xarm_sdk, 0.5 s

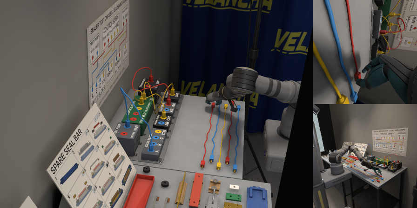R 406 -299 23, 0 -71 -71, 100 1 0, 11, tips 13 23 105, 13 57 105, 5 37 62. Base. Camera 340 1654 969, 15 -88 -44, -98 -19 3
arm.set_servo_cartesian([405.9, -299.4, 23.0, -179.6, 45.0, 90.7])
arm.set_gripper_position(121)
arm.move_thumb(13.0, 22.7, 104.6)
arm.move_index(13.0, 56.8, 105.3)
arm.move_middle(5.4, 36.7, 61.9)
base.move(0.0, 0.0, 0.0)

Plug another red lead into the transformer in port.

arm.set_servo_cartesian([406.3, -303.1, 12.8, -179.8, 45.0, 90.3])
arm.set_gripper_position(1)
arm.move_thumb(13.4, 31.4, 103.3)
arm.move_index(13.9, 47.4, 104.1)
arm.move_middle(5.4, 36.8, 62.1)
base.move(0.0, 0.3, 0.0)
